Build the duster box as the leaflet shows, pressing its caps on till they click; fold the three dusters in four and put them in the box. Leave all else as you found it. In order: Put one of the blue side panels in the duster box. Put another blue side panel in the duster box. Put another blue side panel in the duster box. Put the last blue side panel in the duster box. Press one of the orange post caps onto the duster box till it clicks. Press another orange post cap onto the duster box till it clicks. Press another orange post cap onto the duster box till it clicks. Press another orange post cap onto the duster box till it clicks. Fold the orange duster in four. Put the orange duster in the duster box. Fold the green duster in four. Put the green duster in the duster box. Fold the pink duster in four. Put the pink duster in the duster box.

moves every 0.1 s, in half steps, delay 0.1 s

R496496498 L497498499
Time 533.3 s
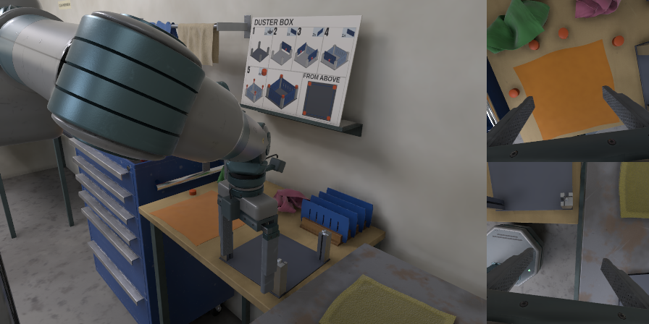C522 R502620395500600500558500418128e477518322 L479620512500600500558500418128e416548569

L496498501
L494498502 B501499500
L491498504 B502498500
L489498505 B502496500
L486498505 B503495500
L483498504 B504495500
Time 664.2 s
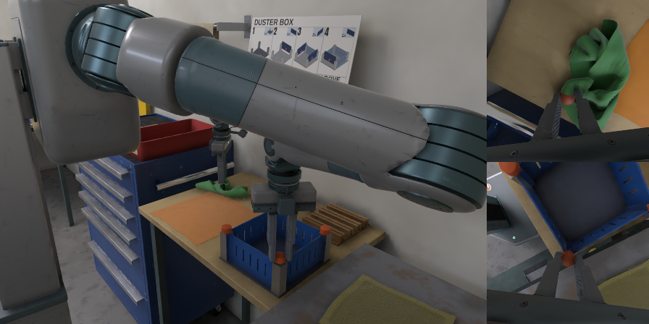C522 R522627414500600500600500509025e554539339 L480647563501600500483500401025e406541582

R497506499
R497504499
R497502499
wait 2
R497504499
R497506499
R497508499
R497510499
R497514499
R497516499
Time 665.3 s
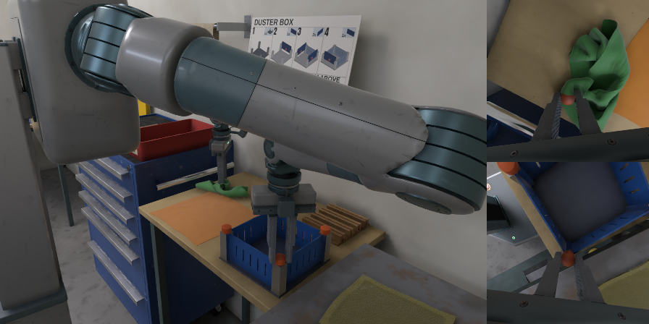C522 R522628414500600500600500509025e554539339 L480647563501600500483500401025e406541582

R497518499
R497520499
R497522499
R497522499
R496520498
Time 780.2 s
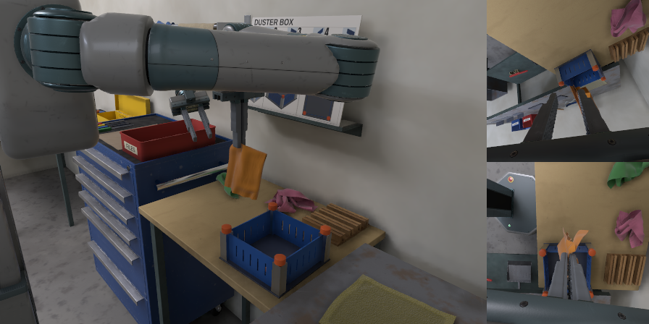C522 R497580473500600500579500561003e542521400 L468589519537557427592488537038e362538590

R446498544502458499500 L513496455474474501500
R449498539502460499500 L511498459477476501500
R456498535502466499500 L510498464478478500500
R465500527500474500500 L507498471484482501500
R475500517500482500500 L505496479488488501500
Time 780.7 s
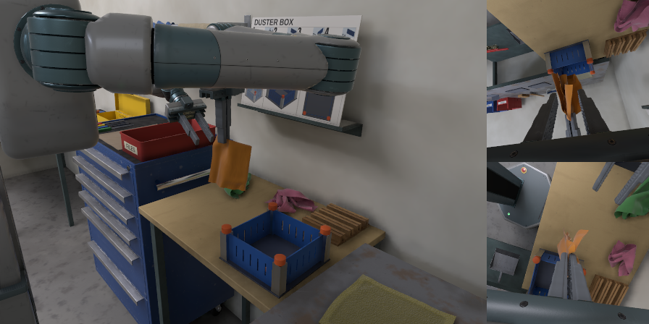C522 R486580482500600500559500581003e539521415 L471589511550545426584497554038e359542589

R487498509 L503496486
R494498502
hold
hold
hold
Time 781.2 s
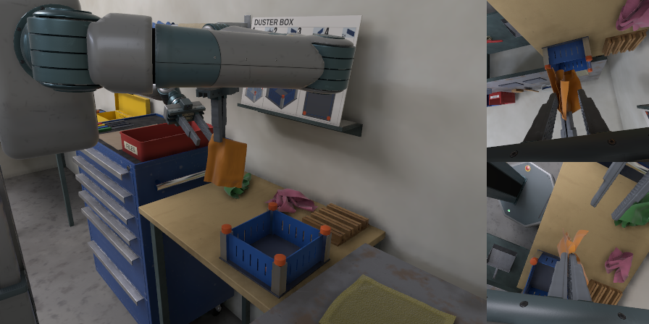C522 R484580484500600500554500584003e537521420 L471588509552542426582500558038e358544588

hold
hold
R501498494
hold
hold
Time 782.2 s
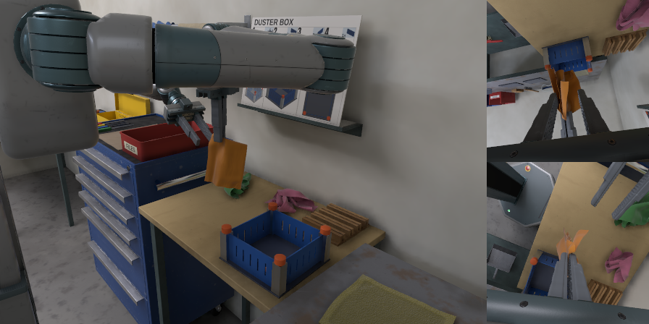C522 R484580484500600500554500584003e537521419 L471588509552542426582500558038e358544588

hold
hold
hold
hold
hold
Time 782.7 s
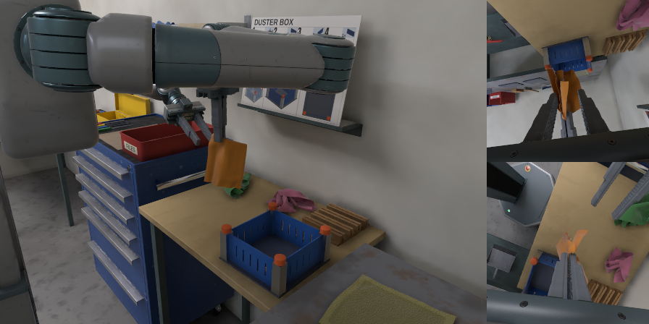C522 R484580484500600500554500584003e537521419 L471588509552542426582500558038e358544588

hold
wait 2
L502500496500502500500
L503500493500508500500
L506504491500516500500
L508506490500524500500
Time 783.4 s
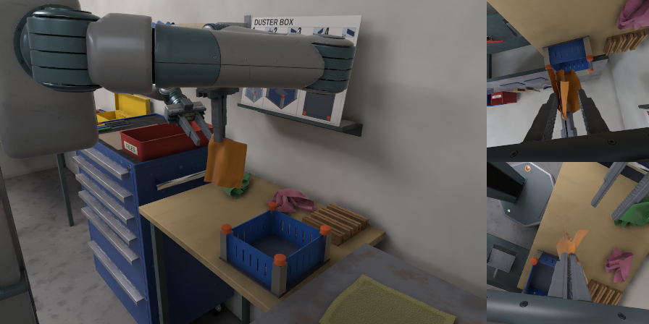C522 R484580484500600500554500584003e537521419 L472589509551542425583500556038e359544588

L512508489500532500500
L514508488500538500500
L514508485500540500500
L514508485500540500500
L513508484500540500500
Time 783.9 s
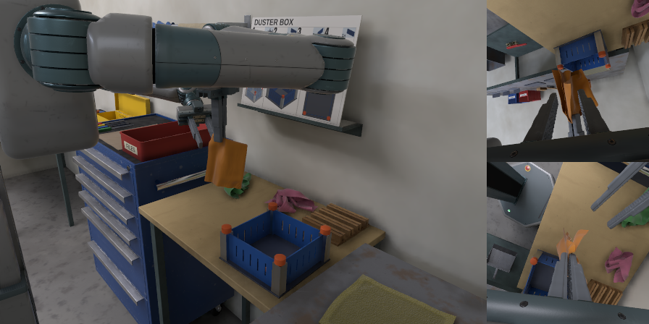C522 R484580484500600500554500584003e537521419 L474591507531542415594500534038e370549587

L511508485500538500500e589510485
L511508480502530499500
L509510477503522501500
L505514472503514501500
L502514467
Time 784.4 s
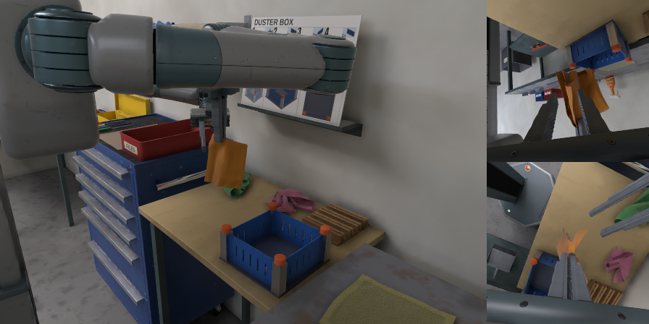C522 R484580484500600500554500584003e537521419 L477593504510542410599500511038e387552584

L502514464
L502514464
L503514466500500500500
L501512470
L500508476
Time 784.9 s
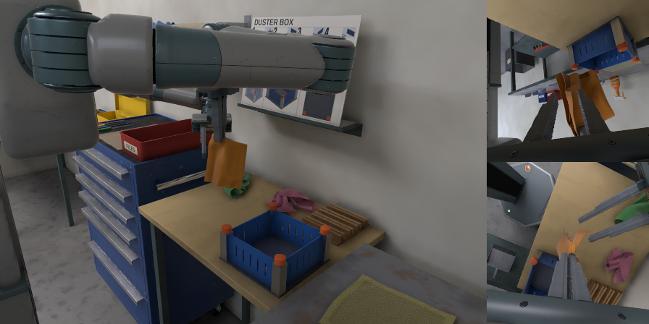C522 R484580484500600500554500584003e537521419 L478596497508542410600500509038e391554582

L500506483
L499502488
hold
hold
hold
hold
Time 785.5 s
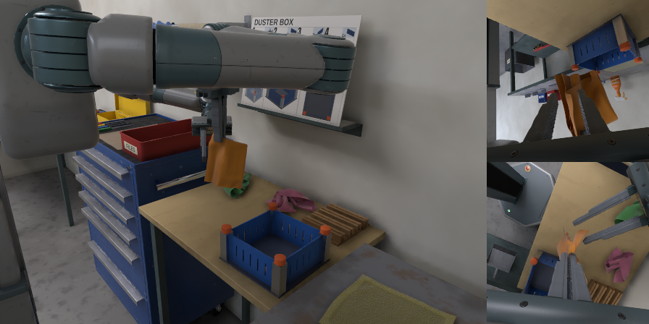C522 R484580484500600500554500584003e537522419 L478598495508542410600500509038e392556581

L499498498500500500496
hold
hold
hold
L499498498500500500488
hold
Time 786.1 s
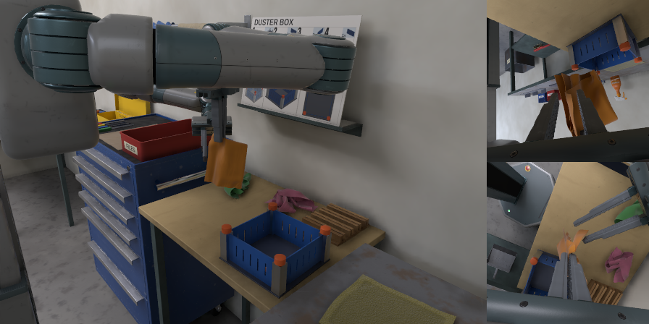C522 R484580484500600500554500584003e537522419 L478597495508542410600500509023e392556581

L498498497500500500489
hold
L498500497500500500489
hold
hold
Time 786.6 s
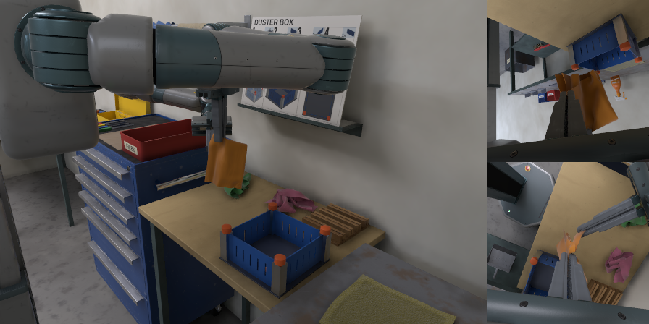C522 R484580484500600500554500584003e537522419 L478598495508542410600500509002e392556581

hold
hold
hold
hold
hold
R499496498 L499492498502498499500
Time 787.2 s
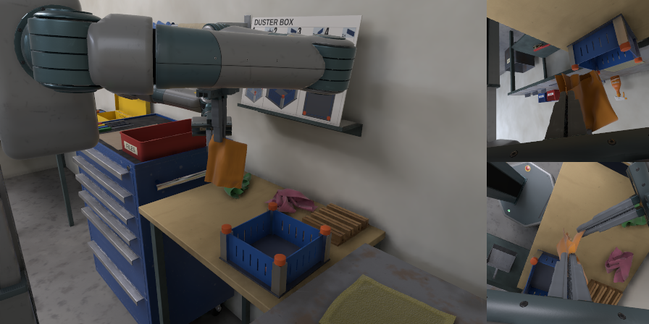C522 R484580484500600500554500584003e537522419 L478598495508542410600500509002e392556581

R499490498 L497484499
R499482498 L494472502503494501500
R498474497 L492460503503490501500
R498466497 L491448504504488502500
R498460497500498500504 L488440508506486501500
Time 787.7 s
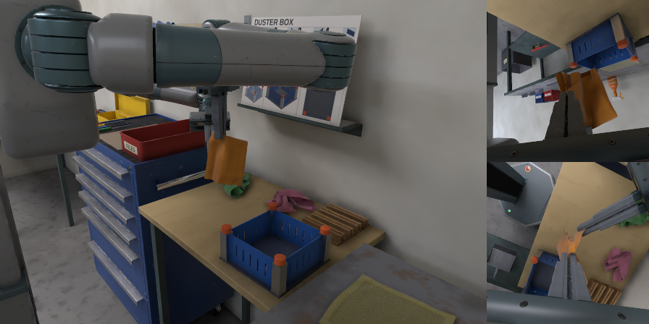C522 R484577484500600500554500584003e537520419 L477593495512543411599500513002e390553583

R498458497 L488436508506486501500
R498460497500500500517 L488436508506486501500e471450522
R499464496 L489440505506486501500
R499470496500500500516 L491444504506486501500
R502474496 L492452503506486501500
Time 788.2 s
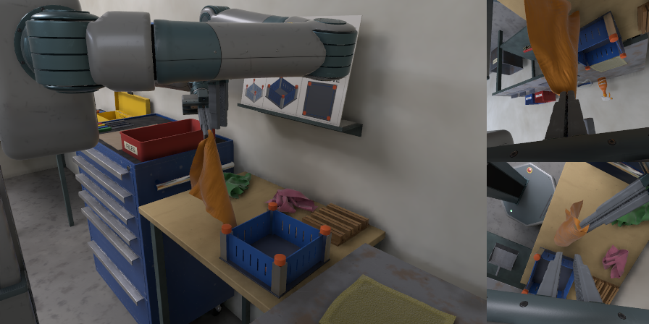C522 R484569484500600500554500584035e537515420 L475581497521547414597500523002e383544587

R501480494500500500505 L494456502506488501500
R501484494 L496462501504488502500
R501486494 L494466499504490502500
R501486494 L496468498503490501500
R503486493501500502500 L494468499506490501500
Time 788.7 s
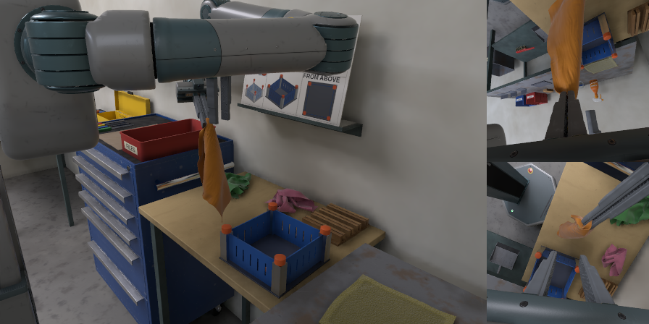C522 R485566484500600500554500584042e538512419 L474572498527551418595500532002e379536590

R507488488502502503500 L494466502506490501500
R514488481505504507500 L492460503507488503500
R521488471508506512500 L489454505508484504500
R528488464513510515500 L486448507509482506500
R534488457515512519500 L482442510511480505500e470438509
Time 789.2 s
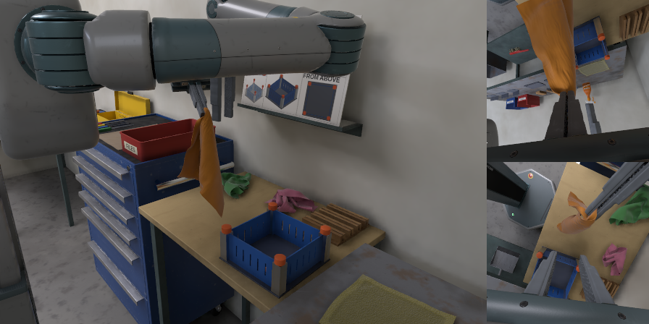C522 R487563481496600503556500583042e539512414 L472565500534555423592500540002e376529591

R537490455516512520500 L481438511512478507500
R534494457517512522500 L479434515512478507500
R530500462519514524500 L479432515513476508500
R526506468520514525500 L478430517513476508500
R522510473523514526500 L477428516513476508500
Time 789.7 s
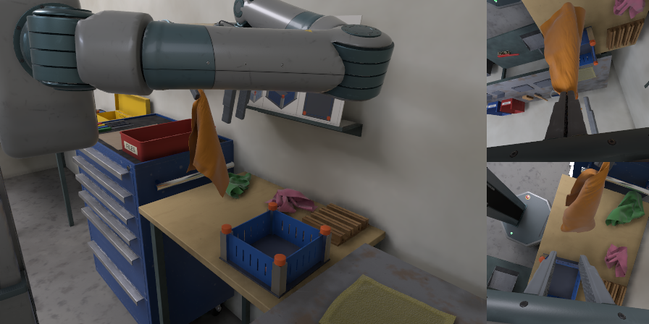C522 R494562473481597516564499577042e542518390 L468552503542563435584500555002e369516593

R517512476521512524500 L479432515511478509500
R515510480519510521500 L481440511510480508500
R511508485514508517500 L484454509509484506500e494454495
R508506490511506512500 L489466505
hold
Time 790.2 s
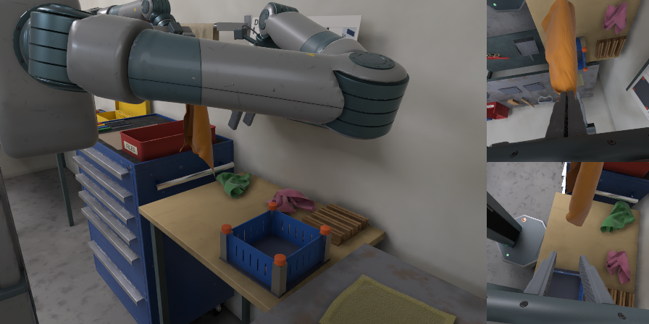C522 R498565468468590531569500572042e540527370 L465539506547570446575500566002e365504592

L497490502500498500500
L497496499500498500500
L497498499
hold
hold
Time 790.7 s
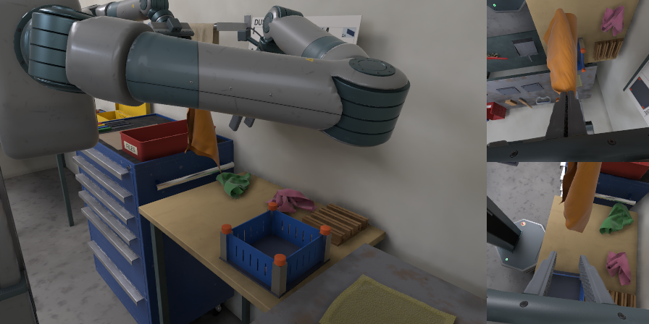C522 R499565468467588533570500571042e540529366 L464538506548570448574500567002e364501592

hold
hold
R497498499
hold
hold
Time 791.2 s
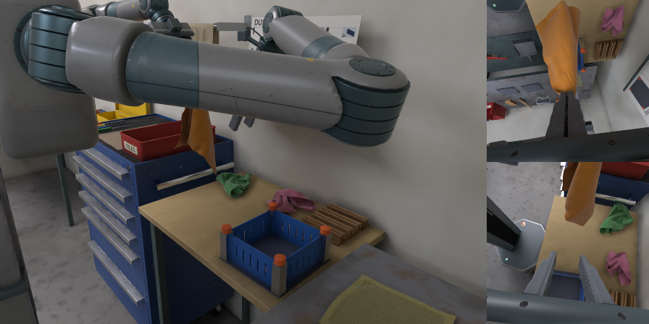C522 R499565468467588533570500571042e540529367 L464538506548571448574500567002e364501592

hold
hold
hold
hold
hold
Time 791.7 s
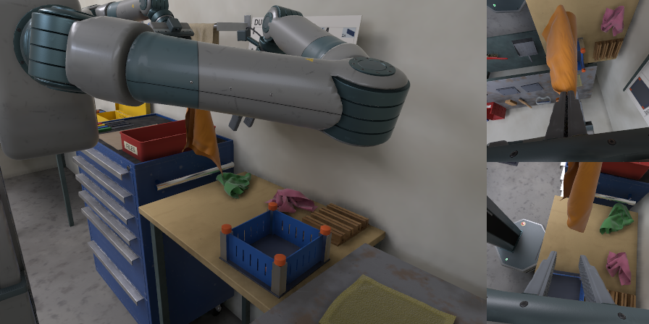C522 R498565468467588533570500571042e540529367 L464538506548571448574500567002e364501592

hold
hold
hold
hold
hold
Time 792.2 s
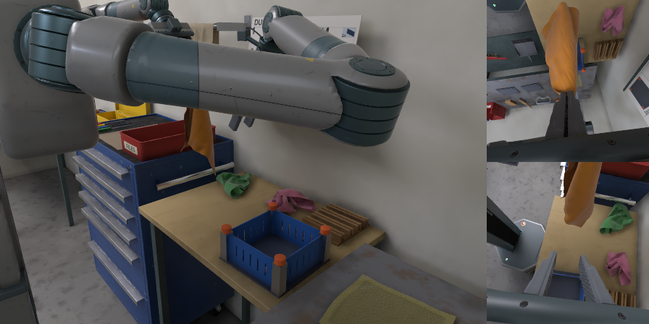C522 R498565468467588533570500571042e540529367 L464538506548570448574500567002e364501592

hold
hold
hold
hold
hold
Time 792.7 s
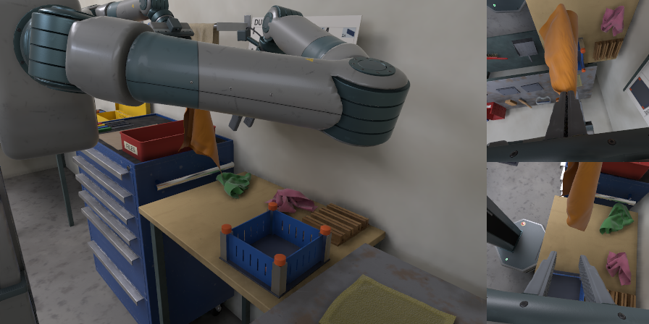C522 R498565468467588533570500571042e540529367 L464538506548570448574500567002e364501592

hold
hold
hold
hold
hold
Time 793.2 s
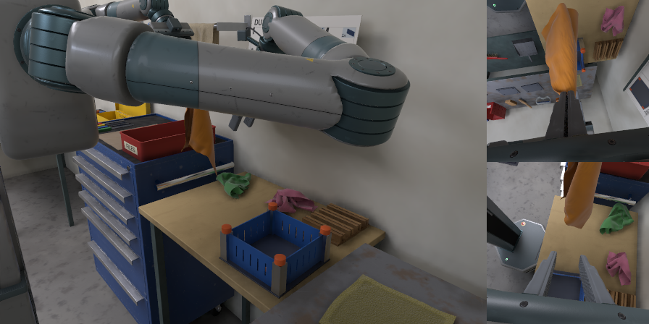C522 R498565468467588533570500571042e540529367 L464538506548570448574500567002e364501592

hold
hold
hold
hold
hold
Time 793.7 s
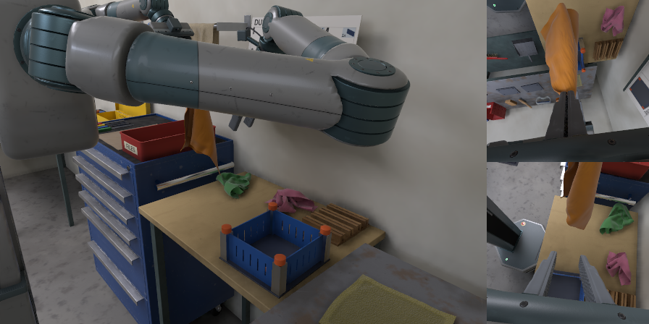C522 R498565468467588533570500571042e540529367 L464538506548570448574500567002e364501592

hold
hold
hold
hold
hold
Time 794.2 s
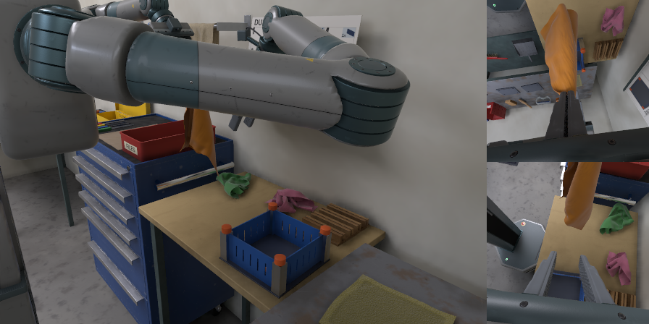C522 R498565468467588533570500571042e540529367 L464538506548570448574500567002e364501592

hold
hold
hold
hold
hold
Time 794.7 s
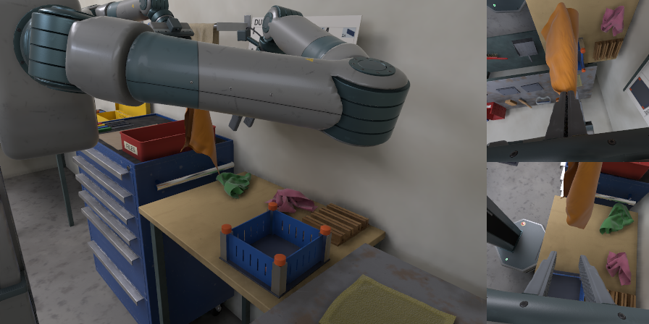C522 R498565468467588533570500571042e540529367 L464538506548570448574500567002e364501592

hold
hold
hold
hold
hold
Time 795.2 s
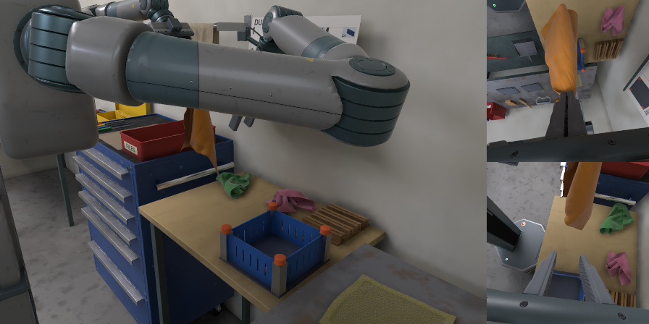C522 R498565468467588533570500571042e540529367 L464538506548570448574500567002e364501592

hold
hold
hold
hold
hold
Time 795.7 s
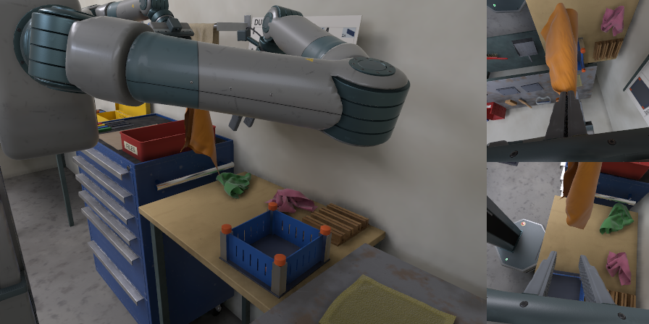C522 R498565468467588533570500571042e540529367 L464538506548570448574500567002e364501592

hold
hold
hold
hold
hold
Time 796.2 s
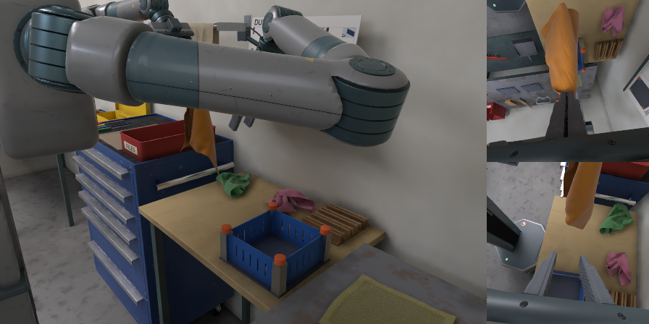C522 R498565468467588533570500571042e540529367 L464538506548570448574500567002e364501592

hold
hold
hold
hold
hold
hold
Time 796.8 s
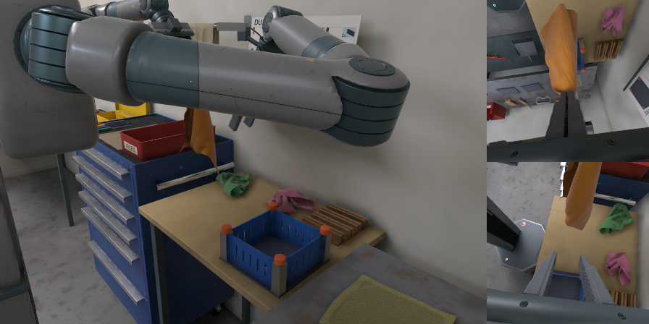C522 R498565468467588533570500571042e540529367 L464538506548570448574500567002e364501592

hold
hold
hold
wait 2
R497506499503502501500 L502500499500498500500
R497514502505504504500 L507502500500494500500
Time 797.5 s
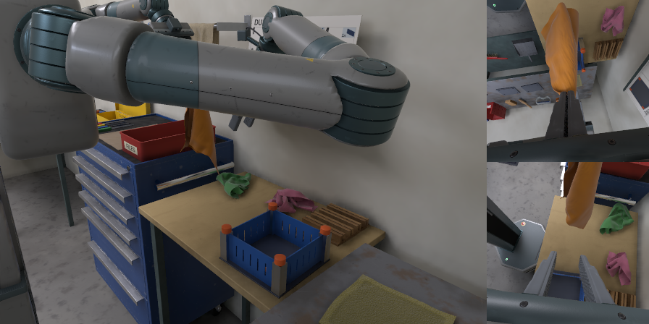C522 R498565468467588533570500571042e540529367 L464538506548570448574500567002e364501592

R493528505510508508500 L517506500500490500500
R491542508516512513500 L527508501500486500500
R491556511521518517500 L537512501500482500500
R492566513524520520500 L544514504500478500500
R489568515526522521500 L547516504502476499500
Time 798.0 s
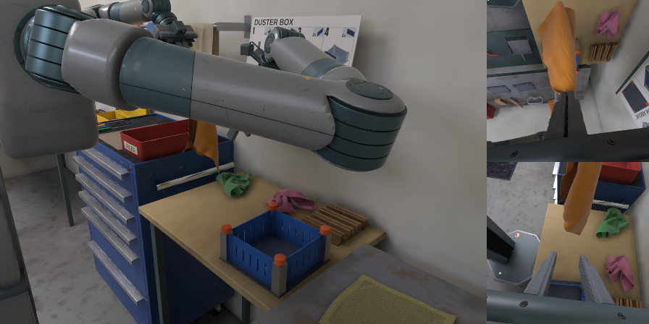C522 R497573470463582544576499565042e537535360 L469540507552571452568500574002e368501592

R486568519526522521500 L548518506502474499500
R481564525528524520500e465554449 L547518504502474499500e544490497
R475558531528524517500e466554460 L545520506499474498500
R471552539530524516500 L545522506499474498500
R467546544530522516500 L542522505500474500500
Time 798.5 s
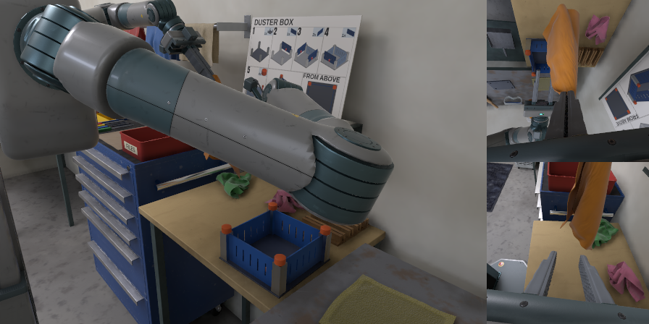C522 R494587476461566564585499552042e530548348 L480544508560571462553500584002e376500591

R467540544527522515500 L538522506502476499500
R469534540525520512500 L534518503502478499500
R476526529518514509500 L526514502500484500500
R481516518515510507500 L516510501500488500500
R490508510 L507504500
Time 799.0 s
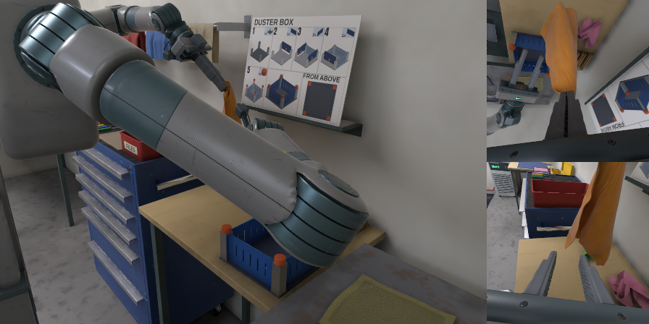C522 R489595484465550580592500540042e523560346 L487548509565571472540500592002e385501590

hold
hold
hold
hold
R497498499
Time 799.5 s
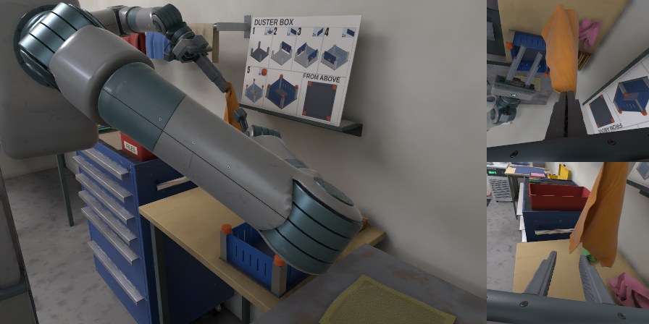C522 R488596485466547582592500538042e522563345 L488549509565571473538500592002e387501590

L497498499
L496498501
hold
hold
hold
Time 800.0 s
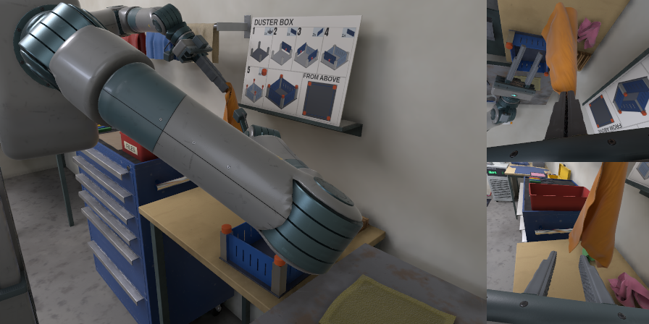C522 R488596485466547582592500538042e522563345 L488549509565571473538500592002e386501590

hold
hold
hold
hold
hold
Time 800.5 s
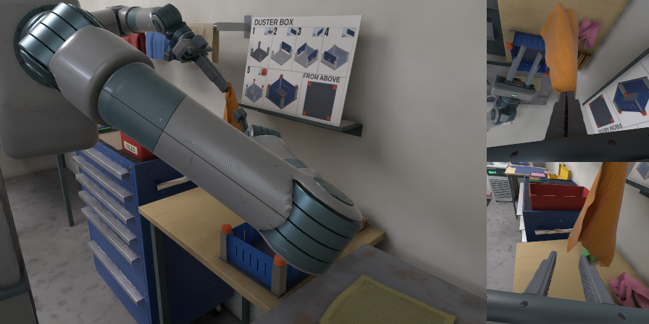C522 R488596485466547582592500538042e522563345 L488549509565571473538500592002e386501590

hold
hold
hold
hold
hold
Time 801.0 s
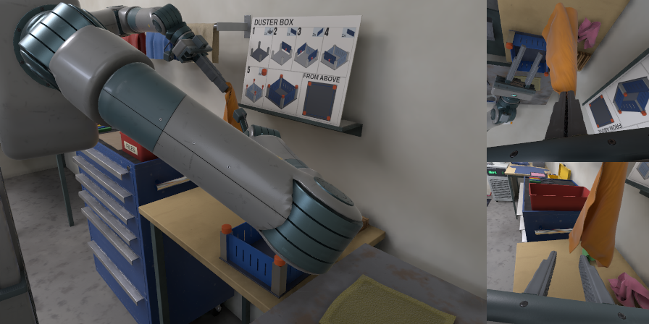C522 R488596485466547582592500538042e522563345 L488549509565571473538500592002e386501590

hold
hold
hold
hold
hold
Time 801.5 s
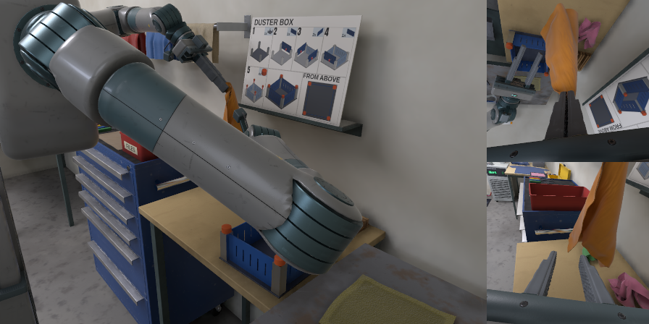C522 R488596485466547582592500538042e522563345 L488549509565571473538500592002e386501590

hold
hold
hold
hold
hold
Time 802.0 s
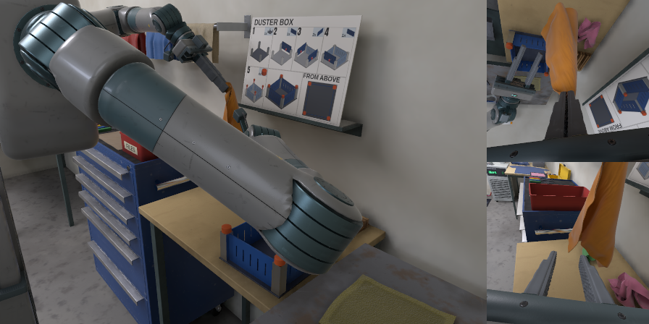C522 R488596485466547582592500538042e522563345 L488549509565571473538500592002e386501590

hold
hold
hold
hold
hold
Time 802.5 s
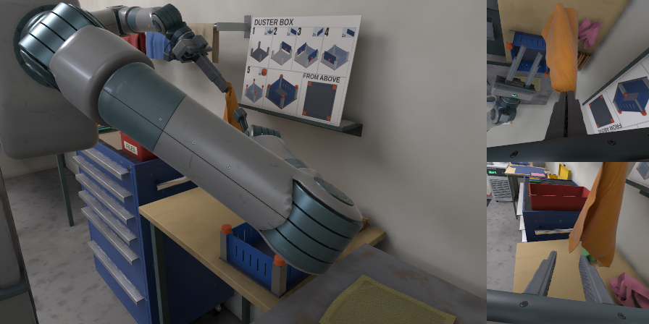C522 R488596485466547582592500538042e522563345 L488549509565571473538500592002e386501590

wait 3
R495500503
R494504509
R492508520
R490512528
R488514535
R486514539
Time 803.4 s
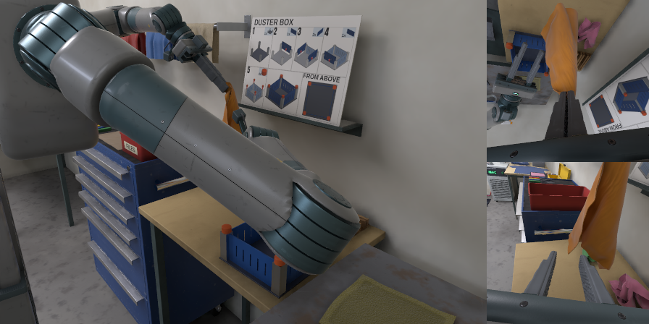C522 R487597487466547581592500538042e522565348 L488549509565571473538500592002e386501590

R486514539
R486516539
R486516539
R486514536500500500497
R487512531
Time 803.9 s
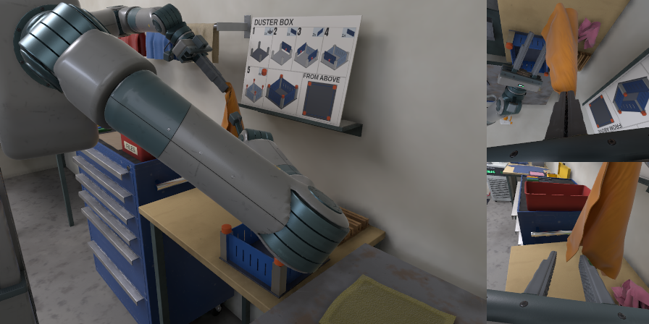C522 R484601496466547581592500538042e521571357 L488549510565571473538500592002e386501590

R490508521
R493504512
hold
hold
R497498499500500500492
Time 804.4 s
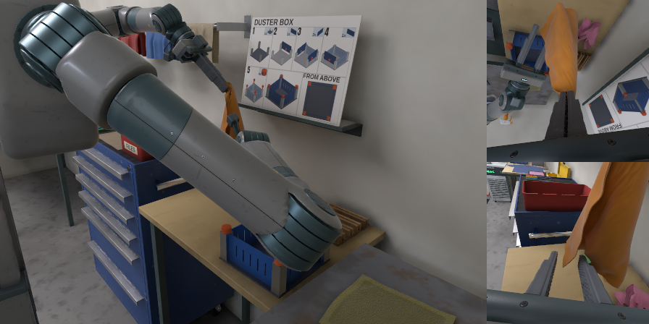C522 R483603500466547581592500538039e521575362 L488549510565571473538500592002e386501590

hold
R499498498500500500488
R499498498
R499498498500502500490
hold
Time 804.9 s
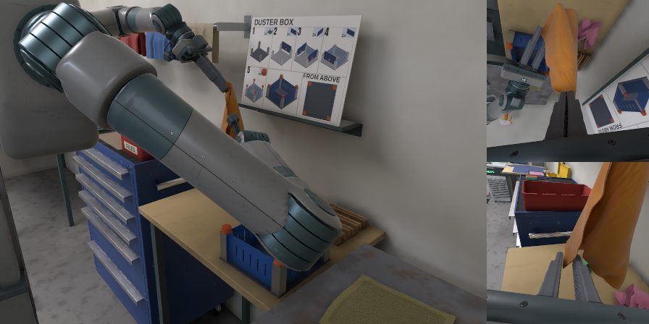C522 R483603500466547581592500538019e521575362 L488549510565571473538500592002e386501590

hold
hold
hold
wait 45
R497498499502500499495
hold
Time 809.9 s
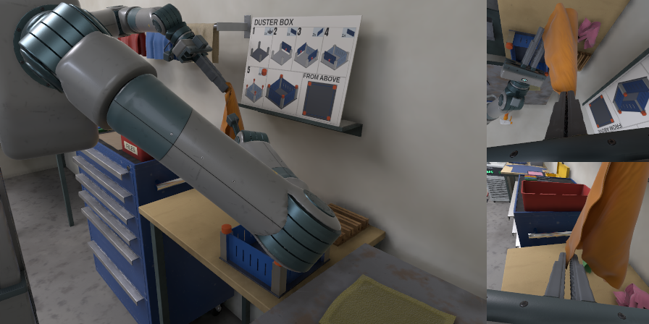C522 R483603500467547582593500538009e520575362 L488549510565571473538500592002e386501590

hold
hold
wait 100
R498496497496498498500 L494502499498498501500
R497494492492498496500 L488504501498494504500
R495488489488496493500 L478510503498486508500
